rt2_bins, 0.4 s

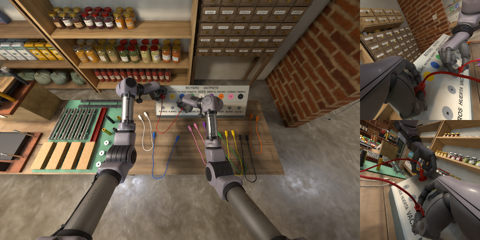R 631 -8 899, 5 44 -89, 58 72 39, 5, tips 16 30 109, 22 55 110, 5 45 63, -12 43 55, -28 41 51. L 686 105 945, 4 -42 -91, -61 71 -36, 4, tips 16 -33 107, 22 -59 109, 5 -45 63, -12 -43 55, -28 -40 50. Base. Head 0 63. Camera 223 0 1537, 45 0 -89, 0 -100 0

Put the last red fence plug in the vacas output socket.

0 118 127 137 121 132 120 226 128 124 128 128 132 127 128 128 128 128 128 128 128 128 128 116 129 138 130 127 129 232 128 131 128 128 125 128 128 128 128 128 128 128 128 128 128 128 128 128 128 128
